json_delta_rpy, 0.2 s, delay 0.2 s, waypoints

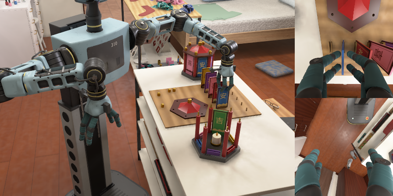R 386 -275 314, 0 0 -100, 0 100 0, 112, tips 19 -66 131, 19 66 131, -19 66 131, -19 -66 131. L 382 546 130, 0 0 -100, -82 57 0, 13, tips 19 14 131, 19 -14 131, -19 -14 131, -19 14 131. Base. Camera 1118 -829 979, -58 63 -51, 74 68 -1

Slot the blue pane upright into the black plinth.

{"right": {"position": {"x": 0.1, "y": -0.6, "z": -0.2}, "rotation": {"roll": 0.0, "pitch": -0.1, "yaw": 0.0}}, "left": {"position": {"x": 1.4, "y": -1.5, "z": -2.0}, "rotation": {"roll": 0.1, "pitch": -0.2, "yaw": -0.5}, "grip": 0.02, "thumb": {"thumb_x": 0.0, "thumb_y": -6.0, "thumb_z": 0.0}, "index": {"index_x": 0.0, "index_y": 5.0, "index_z": 0.0}, "middle": {"middle_x": 0.0, "middle_y": 5.0, "middle_z": 0.0}, "ring": {"ring_x": 0.0, "ring_y": -4.0, "ring_z": 0.0}}, "base": {"forward": 0.1, "left": 0.1, "turn_left": -0.1}}
